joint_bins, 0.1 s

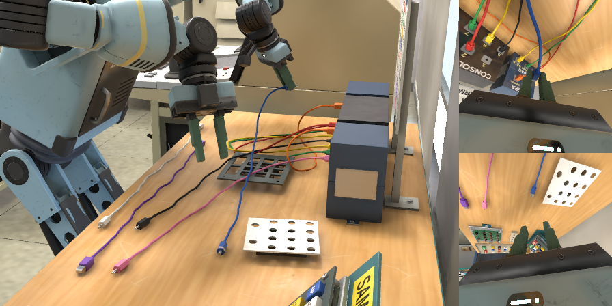R joints 140 71 -123 128 -117 89 -67, 444 -415 178, 29 -40 -87, 82 57 1, 32. L joints 137 29 -119 122 -106 84 -49, 477 177 175, 39 31 -87, -63 78 -1, 15. Torso joints 424. Base. Camera 733 -1383 528, -24 91 -33, 97 26 0

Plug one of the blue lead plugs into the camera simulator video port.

128 128 128 128 128 128 128 74 130 140 124 132 120 121 110 0 128 128 128 128
